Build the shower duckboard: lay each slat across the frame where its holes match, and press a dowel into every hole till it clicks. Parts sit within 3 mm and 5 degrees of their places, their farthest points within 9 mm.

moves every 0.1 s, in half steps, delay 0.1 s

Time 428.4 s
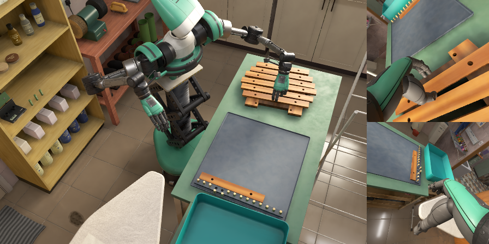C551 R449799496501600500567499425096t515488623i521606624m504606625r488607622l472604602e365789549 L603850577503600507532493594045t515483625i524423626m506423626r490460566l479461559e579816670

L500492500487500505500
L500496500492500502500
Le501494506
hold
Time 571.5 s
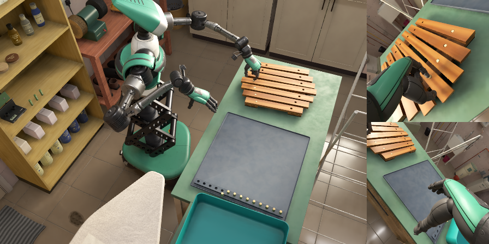C551 R498799513501600500600499496096t515488623i521606624m504606625r488607622l472604602e402789491 L574855618495600503421494561022t515481625i515430623m507456574r490460566l479461560e499803693

L497554518i499493502
Li499493503
Li499492503
L496546513i499492503
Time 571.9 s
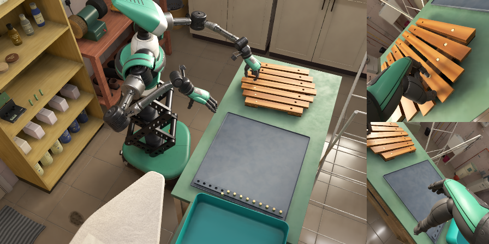C551 R498799513501600500600499496096t515488623i521606624m504606625r488607622l472604602e402789491 L574855619496600502421495561023t515481625i515429625m507456574r490460566l479461560e499803693

Li499491502
L498546512
L498532508i499491502
L499512504
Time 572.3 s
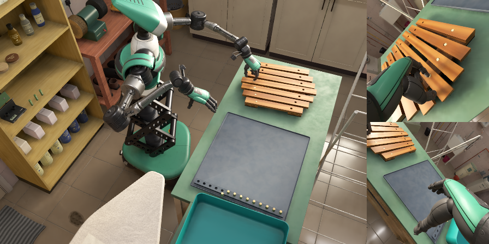C551 R498799513501600500600499496096t515488623i521606624m504606625r488607622l472604602e403789491 L573855619495600503421495561024t515481625i515427625m507456574r490460566l479461560e499803694

L501484498503498503500
L506460494499498496500
L507448492495500490500i500500499
L502458492494500492500i500505499
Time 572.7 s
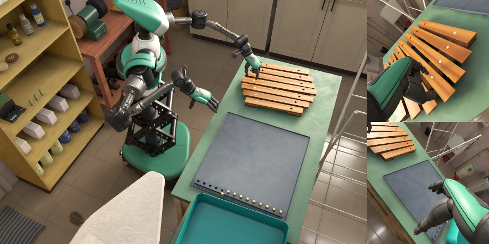C551 R500799513500600500600500496096t515488623i521606624m504606625r488607622l472604602e403789491 L574849618498600502420497560028t515481625i514420627m507456574r490460566l479461560e499801695

L501478496495500494500i500506499
hold
hold
hold
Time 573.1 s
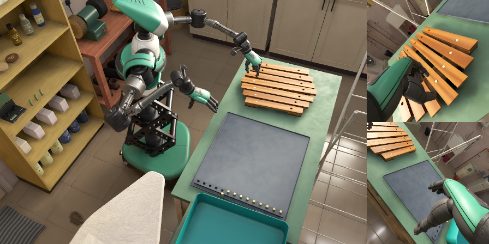C551 R499799513501600500600499496096t515488623i521606624m504606625r488607622l472604602e403789491 L575846618501600500420501560025t515481625i515425626m507456574r490460566l479461560e499801695

B500499499
B500495495
B501488488
L499500498 B501479479
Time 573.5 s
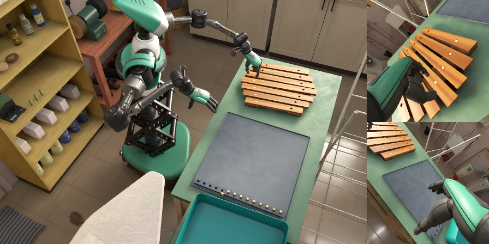C551 R498798511501600500600499494096t515488623i521606624m504606625r488607622l472604602e401789489 L575846614500600499421501562025t515481625i515425626m507456574r490460566l479461560e500801692

B502470469
B502462461
B502456454
B501450449
